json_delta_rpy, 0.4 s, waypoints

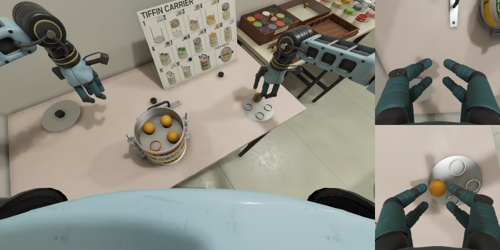R 535 -304 62, 0 0 -100, -100 1 0, 33, tips 19 -25 131, 19 24 131, -19 24 131, -19 -25 131. L 443 300 160, 0 0 -100, -91 -40 0, 18, tips 18 18 131, 19 -17 131, -19 -17 131, -19 17 131. Base. Head 0 63. Camera 117 0 576, 45 0 -89, 0 -100 0

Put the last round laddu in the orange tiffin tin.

{"right": {"position": {"x": -0.9, "y": 0.6, "z": -31.9}, "rotation": {"roll": 0.0, "pitch": -0.1, "yaw": 0.0}, "thumb": {"thumb_x": 0.0, "thumb_y": 0.7, "thumb_z": -0.1}, "index": {"index_x": 0.0, "index_y": 0.1, "index_z": -0.1}, "middle": {"middle_x": 0.0, "middle_y": 0.1, "middle_z": -0.1}, "ring": {"ring_x": 0.0, "ring_y": 0.1, "ring_z": 0.1}}, "left": {"position": {"x": 0.1, "y": -0.1, "z": -0.1}, "thumb": {"thumb_x": 0.0, "thumb_y": 0.7, "thumb_z": -0.7}, "index": {"index_x": 0.0, "index_y": 0.1, "index_z": 0.1}, "middle": {"middle_x": 0.0, "middle_y": -0.5, "middle_z": 0.0}}, "base": {"forward": 0.1, "left": 0.0, "turn_left": 0.0}, "head": {"pan": -0.1, "tilt": -0.1}}
